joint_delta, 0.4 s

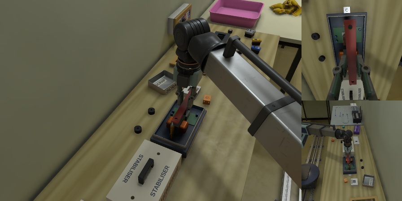R joints 35 100 148 148 0 -100 -126, 660 -428 143, 0 0 -100, -100 -1 0, 20. Torso joints 552. Camera 488 101 639, 37 -65 -67, -88 -47 -3

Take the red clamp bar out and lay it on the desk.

R526488464464500512474480
